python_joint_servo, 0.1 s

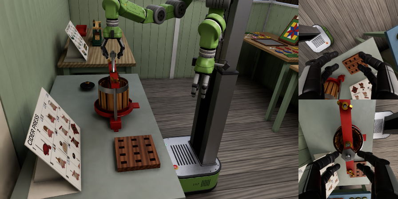R joints -33 51 20 39 125 142 -19, 585 134 379, 0 0 -100, -100 5 0, 44, tips 18 -30 147, 18 30 147, -18 30 147, -18 -30 147. L joints 62 -29 96 49 114 155 -70, 260 534 355, 0 0 -100, 54 84 0, 49, tips 19 33 147, 18 -32 147, -18 -33 147, -18 33 147. Torso joints 843. Base. Camera 648 1308 765, -20 -85 -48, -98 20 6
right.servo_j([-0.580, 0.886, 0.349, 0.687, 2.179, 2.474, -0.329])
right.gripper.move(0.044)
right.move_thumb(0.018, -0.030, 0.147)
right.move_index(0.018, 0.030, 0.147)
right.move_middle(-0.018, 0.030, 0.147)
right.move_ring(-0.018, -0.030, 0.147)
left.servo_j([1.086, -0.508, 1.674, 0.852, 1.994, 2.702, -1.230])
left.gripper.move(0.049)
left.move_thumb(0.019, 0.033, 0.147)
left.move_index(0.018, -0.032, 0.147)
left.move_middle(-0.018, -0.033, 0.147)
left.move_ring(-0.018, 0.033, 0.147)
torso.move(0.843)
base.move(0.000, 0.000, 0.000)

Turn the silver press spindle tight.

right.servo_j([-0.584, 0.807, 0.487, 0.626, 2.179, 2.476, -0.832])
left.gripper.move(0.050)
left.move_index(0.018, -0.033, 0.146)
